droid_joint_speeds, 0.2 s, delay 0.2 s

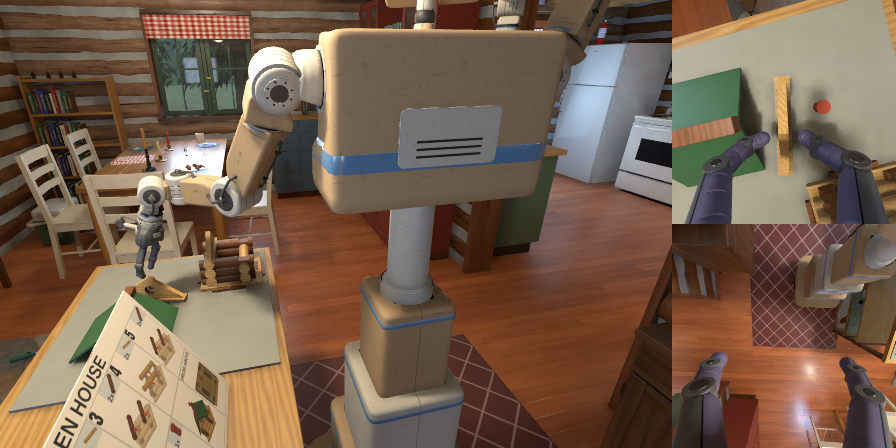R joints -3 146 20 118 -64 53 53, 284 -377 545, 0 0 -100, 0 100 0, 126, tips 0 -74 146, 0 74 147. L joints 23 16 44 67 52 -74 68, 290 649 113, 6 25 -97, 97 -22 0, 32, tips 0 25 145, 0 -24 146. Torso joints 748. Base. Camera -702 347 635, 89 -22 -40, -24 -97 -1

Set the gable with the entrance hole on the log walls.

[0.00, 0.00, 0.00, 0.00, 0.00, 0.00, 0.00, 0.00, 0.000, 0.000, 0.000, 0.000, 0.000, 0.000, 0.07, -0.06, 0.26, -0.24, -0.30, 0.31, 0.10, 0.86, 0.000, -0.024, -0.001, 0.000, 0.021, -0.001, 0.000, 0.000, 0.000, 0.00]
